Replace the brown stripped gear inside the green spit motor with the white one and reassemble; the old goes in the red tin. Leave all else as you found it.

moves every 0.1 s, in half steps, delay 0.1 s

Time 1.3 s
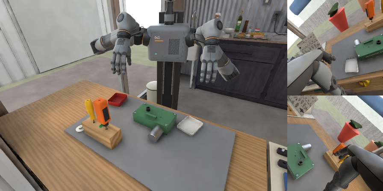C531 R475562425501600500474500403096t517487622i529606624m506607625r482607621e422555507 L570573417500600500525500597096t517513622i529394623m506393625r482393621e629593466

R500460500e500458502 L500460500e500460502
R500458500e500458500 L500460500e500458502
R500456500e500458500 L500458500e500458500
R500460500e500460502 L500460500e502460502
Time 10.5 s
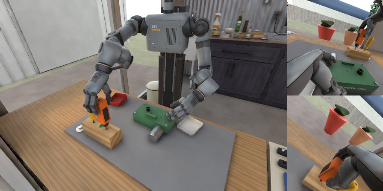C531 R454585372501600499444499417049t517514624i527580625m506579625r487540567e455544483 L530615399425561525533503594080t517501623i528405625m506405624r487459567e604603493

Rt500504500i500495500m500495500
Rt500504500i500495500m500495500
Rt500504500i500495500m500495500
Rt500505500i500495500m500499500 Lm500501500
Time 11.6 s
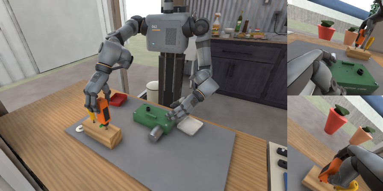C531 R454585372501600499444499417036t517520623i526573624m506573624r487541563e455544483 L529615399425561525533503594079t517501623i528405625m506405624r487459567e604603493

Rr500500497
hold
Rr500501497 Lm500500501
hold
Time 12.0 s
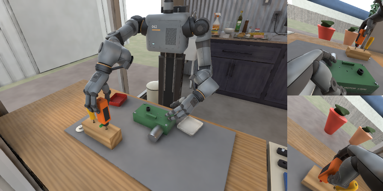C531 R454585372501600499444499417036t517520624i526572624m506572625r487541559e455544483 L529615399425561525533503594079t517501623i528405625m506405624r487459567e604603493

R499500498
R499496498r500501499
R499488498
R501476498
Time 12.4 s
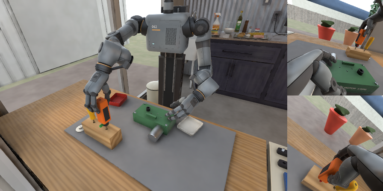C531 R454584372501600499444500417036t517520624i526572624m506572625r487542557e455543483 L529615399425561525533503594079t517501623i528405625m506405625r487459567e604603493

R501464498
R501448498
R499436498
R500428500e497462497
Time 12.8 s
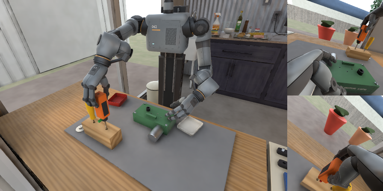C531 R454574372501600499444500417036t517520624i526572624m506572625r486542557e455539483 L529615399425561525533503594079t517501623i528405625m506405625r487459567e604603493

R515432500e503464495
R551450502e509476495
R585474507502496499500
R598490509502492499500
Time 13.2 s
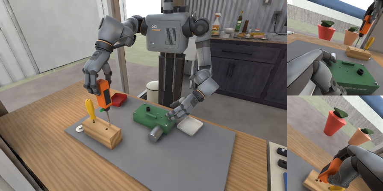C531 R464564373501600499445500417036t517520624i526572624m506572625r486542557e456534481 L529615399425561525533503594079t517501623i528405625m506405625r487459567e604604493

R600498507500490500500
R598504507500488500500
R600506509500486500500
R600504509500486500500
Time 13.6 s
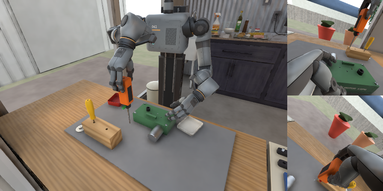C531 R485564375501600499452499412036t517520624i526572624m506572625r486542557e461536480 L529615399425561525533503594079t517501623i528405625m506405625r487459567e604604493

R600504509500486500500e532498487
R600504509502486499500e536494488 Lm500499500
R600504507502486499500e541496490
R600502507500486500500e545498489
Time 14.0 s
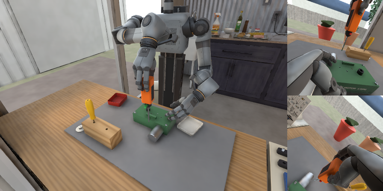C531 R507565377501600500461500408036t517520624i526572624m506572625r486542557e468536477 L529615399425561525533502594079t517501623i528405625m506405624r487459567e604603493

R590508507500488500500e543500490
R566518506500492500500e532506495
R538520502e520508498
R515514500499498498500e506504498 Lm500500501
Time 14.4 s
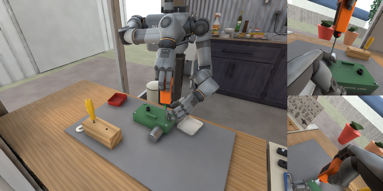C531 R522568379500600499467500406036t517520624i526572624m506572625r486542557e476537476 L529615399425561525533502594080t517501623i528405625m506405624r487459567e604603493

hold
hold
R499498498
R499500498501500502500
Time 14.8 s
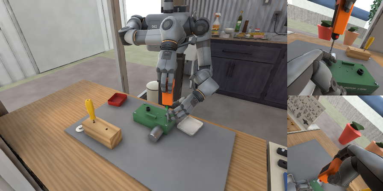C531 R522569379501600499468500405036t517520624i526572624m506572625r486542557e475537476 L529615399425561525533502594079t517501623i528405625m506405625r487459567e604603493

R497504497
R496510495501500504500
R497510497
R499510498
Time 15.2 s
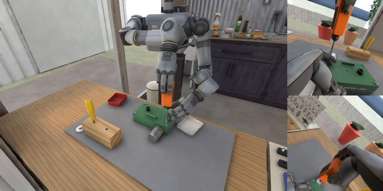C531 R522571379499600500468499405036t517520624i526572624m506572625r486542557e476537475 L529615399425561525533503594079t517501623i528405625m506405625r487459567e604603493

R499512498
R499514498
hold
hold
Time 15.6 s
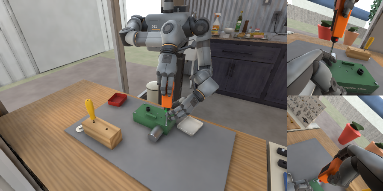C531 R522572379499600499468499405036t517520624i526572624m506572625r486542557e476538476 L530615399425561525533502594080t517501623i528405625m506404625r487459567e604603493

hold
R498514499
R498520499
R498520499502500499500
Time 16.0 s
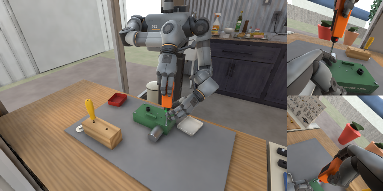C531 R522572379499600499468499405036t517520624i526572624m506572625r486542557e476538476 L530615400425561525533502594080t517501623i528405625m506404625r487459567e604603493

R499522496
hold
Lm500502500
hold
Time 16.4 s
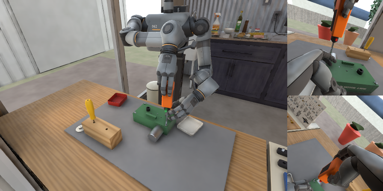C531 R522572379499600499468499405036t517520624i526572624m506572625r486542557e477538476 L530615400425561525533502594080t517501623i528405625m506403625r487459567e604603493

hold
R497522497 Lm500503501
hold
R497522497
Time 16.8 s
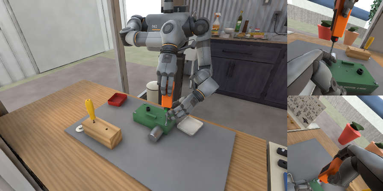C531 R522572379499600499468499405036t517520624i526572624m506572625r486542557e477538476 L530615400425561525533502594080t517501623i528405625m506404625r487459567e604603493

Lm500504501
R497522497
hold
R497522497
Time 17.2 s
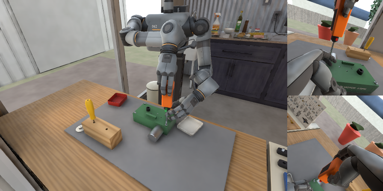C531 R522572379499600499468499405036t517520624i526572624m506572625r486542557e476538476 L530615400425561525533503594080t517501623i528405625m506404625r487459567e604603493

Lm500504500
hold
hold
Lm500505500
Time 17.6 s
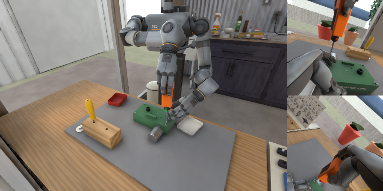C531 R522571379499600499468499405036t517520624i526572624m506572625r486542557e476538476 L530615400425561525533502594080t517501623i528405625m506404625r487459567e604603493

R499522498
hold
hold
L501510498
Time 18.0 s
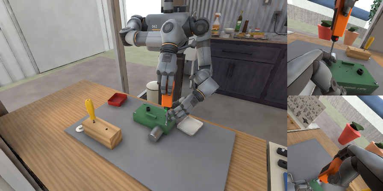C531 R522571379499600499468499405036t517520624i526572624m506572625r486542557e476538476 L529615399425561525533502594080t517501623i528405625m506405624r487459567e604603493

hold
R499520496
hold
Lm500505501
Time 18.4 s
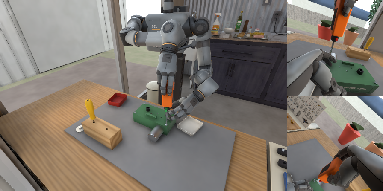C531 R522571379499600499468499405036t517520624i526572624m506572625r486542557e477538476 L530615399425561525533502594080t517501623i528405625m506405624r487459567e604603493

hold
hold
hold
hold
